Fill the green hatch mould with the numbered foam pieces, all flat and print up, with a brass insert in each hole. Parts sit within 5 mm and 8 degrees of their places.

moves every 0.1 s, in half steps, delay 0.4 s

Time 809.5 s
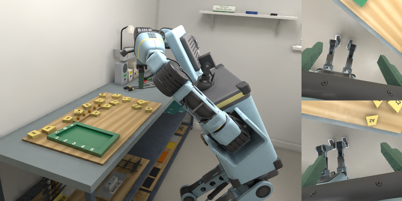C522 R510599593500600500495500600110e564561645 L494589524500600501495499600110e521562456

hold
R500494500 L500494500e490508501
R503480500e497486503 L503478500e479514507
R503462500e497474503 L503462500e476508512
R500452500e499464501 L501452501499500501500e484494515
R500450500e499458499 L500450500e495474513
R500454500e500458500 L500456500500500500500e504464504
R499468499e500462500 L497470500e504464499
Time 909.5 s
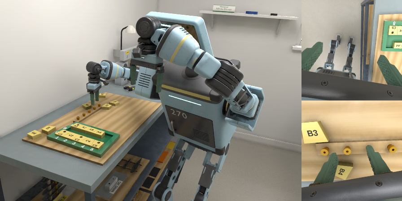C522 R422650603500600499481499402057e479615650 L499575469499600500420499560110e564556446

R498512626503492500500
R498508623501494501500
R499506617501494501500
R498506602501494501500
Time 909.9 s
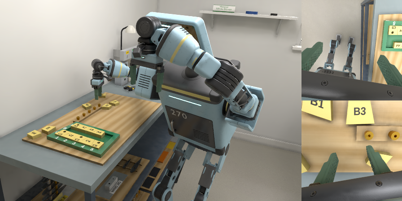C522 R422652630500600499486499401057e492616654 L499575469499600500420499560110e564556446

R498506579
R496504548
R498502524
R498500507500498500500
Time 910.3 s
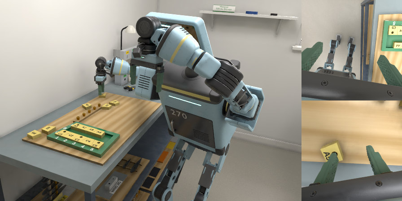C522 R422654658500600500491500400057e497614655 L499575469499600500420499560110e564556446

hold
hold
hold
R500512500500500500497
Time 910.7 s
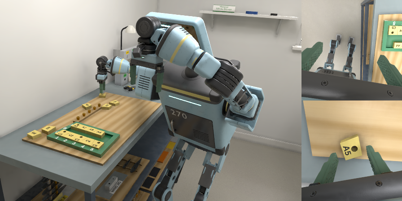C522 R422655670500600500493500400057e496612655 L499575469499600500420499560110e564556446

R499524499500502500496
R499528499
R500524500501500501497
R501518501
R500512500500500500497
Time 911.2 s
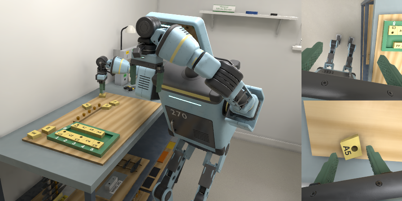C522 R422656670500600500494500400053e496613655 L499575469499600500420499560110e564556446

R500506500
R500504500500500500497
R500502500
R500500500500500500497
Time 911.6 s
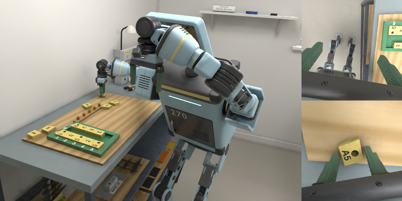C522 R422661670500600500493500400050e497615655 L499575469499600500420499560110e564556446

hold
R500500500500500500497
hold
hold
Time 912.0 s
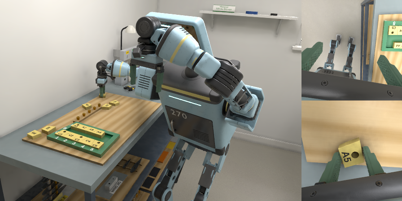C522 R422662670500600500493500400044e497615655 L499575469499600500420499560110e564556446

hold
hold
hold
R500500500500500500497
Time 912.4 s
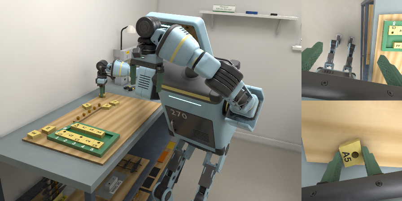C522 R422662670500600500493500400039e497615655 L499575469499600500420499560110e564556446

R500500500500500500509
hold
R500500500500500500497
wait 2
R500488500
R500474500
R500464497
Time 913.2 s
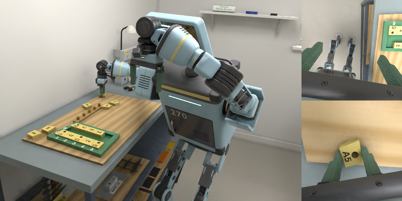C522 R422662670500600500493500400037e497615655 L499575469499600500420499560110e564556446

R499460493500496500500
R495460474500486500500e493490501
R493464452500474500500e490496498
R491476421500460500500
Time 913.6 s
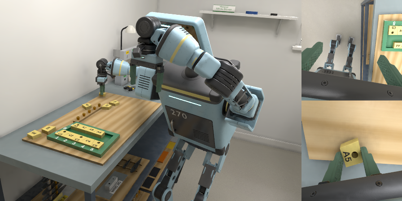C522 R422659670500600500493500400035e496614655 L499575469499600500420499560110e564556446

R490488396500448500500
R490496382501438499500
R493500374499434499500
R499500374499434499500
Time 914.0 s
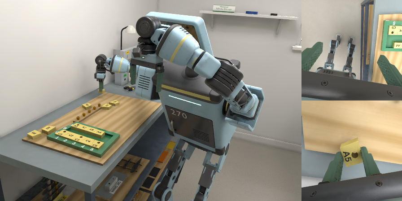C522 R421650662499600500507500400035e495612655 L499575469499600500420499560110e564556446

R502500371500434500500
R507500371500434500500
R512500370499434499500
R514500373497434500500
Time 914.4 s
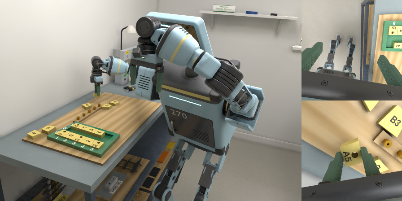C522 R419650636500600500551500414035e492611655 L499575469499600500420499560110e564556446

R520500373497434500500
R526500373499434499500
R527500375500434500500
R533500375500434500500
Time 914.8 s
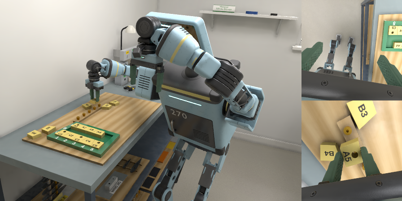C522 R421650608500600501586501449035e483611652 L499575469499600500420499560110e564556446

R540500376499434499500
R543500379499434499500
R547500381499434499500
R551500382499436499500
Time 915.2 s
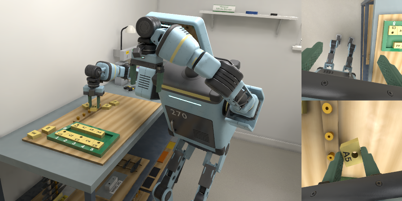C522 R426650581500600501600500498035e468609646 L499575469499600500420499560110e564556446

R555502384497436500500
R558502387499434501500
R559504394500438500500
R553510411499446499500
